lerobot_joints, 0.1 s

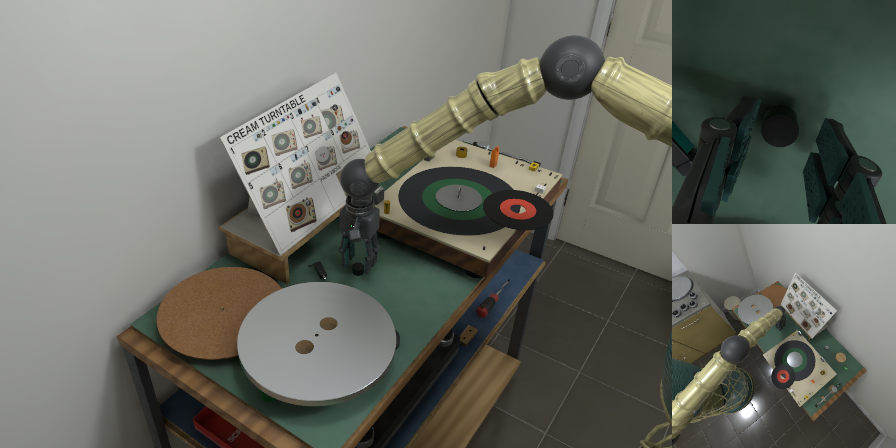R joints 112 -15 28 65 -26 -51 110, 843 183 55, -1 0 -100, -93 -37 1, 46. Torso joints 717. Base. Camera -3 988 1042, 60 -52 -60, -66 -75 -1
{"j1.pos": 112.4, "j2.pos": -15.3, "j3.pos": 27.8, "j4.pos": 65.3, "j5.pos": -25.9, "j6.pos": -51.0, "j7.pos": 110.2, "grip.pos": 41, "t1.pos": 716.9, "forward.pos": 0.0, "left.pos": 0.0, "turn_left.pos": 0.0}

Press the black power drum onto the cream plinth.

{"j1.pos": 111.3, "j2.pos": -15.9, "j3.pos": 27.1, "j4.pos": 64.9, "j5.pos": -25.9, "j6.pos": -50.0, "j7.pos": 110.3, "grip.pos": 41, "t1.pos": 717.0, "forward.pos": 0.0, "left.pos": 0.0, "turn_left.pos": 0.0}
